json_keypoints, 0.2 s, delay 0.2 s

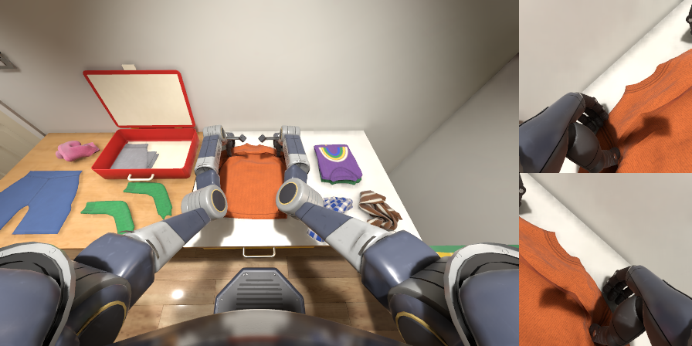R 714 -88 774, 0 0 -100, 100 9 0, 50, tips 16 12 123, 20 81 124, 4 73 125, -12 73 122, -27 75 109. L 714 146 776, 0 0 -100, -100 8 0, 45, tips 15 -17 124, 20 -80 124, 4 -75 125, -12 -73 121, -28 -75 109. Base. Head 0 54. Camera 107 0 1430, 58 0 -82, 0 -100 0
{"right": {"points": [714.4, -87.9, 894.4, 679.0, -91.1, 774.6, 748.9, -84.9, 774.3], "thumb": [15.8, 11.9, 123.2], "index": [19.6, 81.1, 123.7], "middle": [3.8, 73.1, 125.0], "ring": [-12.5, 72.9, 121.7], "little": [-27.2, 75.4, 109.1]}, "left": {"points": [714.5, 146.0, 895.6, 682.0, 148.3, 775.6, 747.0, 142.8, 775.6], "thumb": [15.0, -17.0, 123.8], "index": [20.1, -79.9, 123.7], "middle": [4.1, -74.6, 125.0], "ring": [-12.4, -73.1, 121.2], "little": [-27.9, -75.5, 109.1]}, "base": [0.0, 0.0, 0.000], "head": [0.001, 0.950]}

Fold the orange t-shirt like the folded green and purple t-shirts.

{"right": {"points": [717.0, -87.6, 894.1, 706.8, -88.6, 774.2, 726.7, -86.8, 774.1], "thumb": [18.7, 54.8, 113.4], "index": [20.9, 58.2, 120.9], "middle": [3.8, 63.3, 122.6], "ring": [-12.5, 69.3, 121.7], "little": [-27.2, 70.8, 109.1]}, "left": {"points": [717.8, 146.1, 895.6, 706.5, 146.6, 775.6, 729.1, 144.7, 775.6], "thumb": [17.1, -50.5, 115.5], "index": [21.0, -64.0, 123.1], "middle": [4.1, -66.3, 122.8], "ring": [-12.4, -71.8, 121.3], "little": [-27.8, -74.1, 109.2]}, "head": [0.003, 0.950]}
